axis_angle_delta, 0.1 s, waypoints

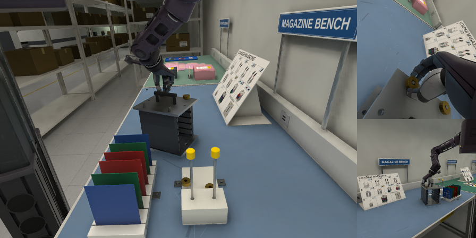R 380 1 182, 0 0 -100, 87 50 0, 21, tips 11 22 104, 20 56 105, 5 55 105, -8 36 47, -18 35 43. Base. Camera 78 -677 415, 43 80 -43, 87 -49 -6

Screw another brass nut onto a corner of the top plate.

position: -0.2 0.2 -0.1; rotation: -0.01 0.00 -1.00 29.4; gripper: 0.5; thumb: 0.3 1.2 -0.3; index: 0.0 -0.6 -0.1; middle: -0.1 -0.5 -0.2; ring: 0.0 0.0 0.0; little: 0.1 -0.1 0.1
base: 0.0 0.0 0.0
